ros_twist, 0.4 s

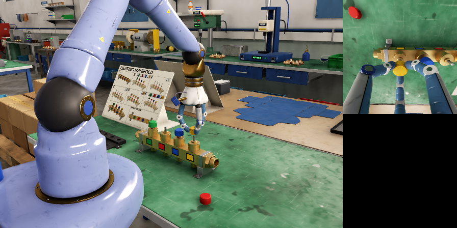R 538 73 149, 0 0 -100, 50 86 0, 24, tips 0 -19 146, 17 11 146, -17 11 146. Base. Camera -208 -548 506, 68 67 -30, 69 -72 -3

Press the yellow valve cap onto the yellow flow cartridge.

twist: {linear: {x: 0.000, y: 0.000, z: -0.014}, angular: {x: 0.00, y: 0.00, z: 0.00}}
gripper: {position: 0.009}
thumb: {thumb_x: 0.000, thumb_y: 0.000, thumb_z: 0.000}
index: {index_x: 0.000, index_y: 0.000, index_z: 0.000}
middle: {middle_x: 0.000, middle_y: 0.000, middle_z: 0.000}
cmd_vel: {linear: {x: 0.000, y: 0.000}, angular: {z: 0.000}}
